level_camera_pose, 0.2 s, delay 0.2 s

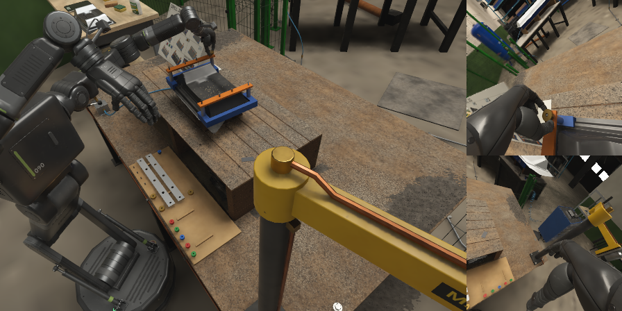R -272 451 595, -1 100 0, 94 0 -33, 96, tips 15 -12 123, 21 106 124, 4 106 125, -13 107 122, -28 104 102. L -149 693 1361, 0 100 0, -45 0 -89, 12, tips 17 -28 124, 15 -66 125, 7 -45 74, -10 -41 66, -21 -40 60. Base. Camera 1090, -4 73 69, 100 5 0
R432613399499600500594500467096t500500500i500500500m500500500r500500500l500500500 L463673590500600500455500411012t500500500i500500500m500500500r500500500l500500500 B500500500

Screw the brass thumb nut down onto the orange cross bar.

L463673590500600500455500411000t494493499i505508499
